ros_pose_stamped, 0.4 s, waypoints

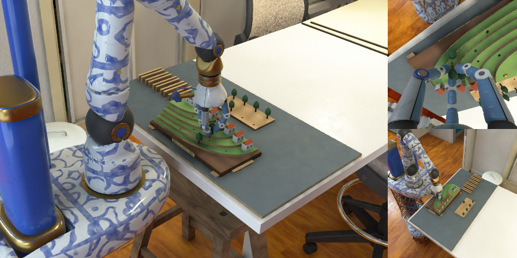R 363 -22 85, 7 -1 -100, 86 50 5, 14, tips 0 -14 147, 13 8 147, -14 8 147. Base. Camera -459 -866 864, 56 62 -55, 76 -65 4
pose: {position: {x: 0.3632, y: -0.0222, z: 0.0845}, orientation: {x: 0.498, y: 0.867, z: 0.012, w: 0.032}}
gripper: {position: 0.0141}
thumb: {thumb_x: 0.0000, thumb_y: -0.0142, thumb_z: 0.1468}
index: {index_x: 0.0128, index_y: 0.0079, index_z: 0.1466}
middle: {middle_x: -0.0140, middle_y: 0.0077, middle_z: 0.1470}
base: {forward: 0.0000, left: 0.0000, turn_left: 0.000}

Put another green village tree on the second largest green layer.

pose: {position: {x: 0.3624, y: -0.0217, z: 0.0786}, orientation: {x: 0.498, y: 0.866, z: 0.014, w: 0.038}}
gripper: {position: 0.0000}
thumb: {thumb_x: 0.0000, thumb_y: -0.0101, thumb_z: 0.1447}
index: {index_x: 0.0082, index_y: 0.0057, index_z: 0.1445}
middle: {middle_x: -0.0091, middle_y: 0.0052, middle_z: 0.1448}
base: {forward: 0.0000, left: -0.0002, turn_left: 0.000}
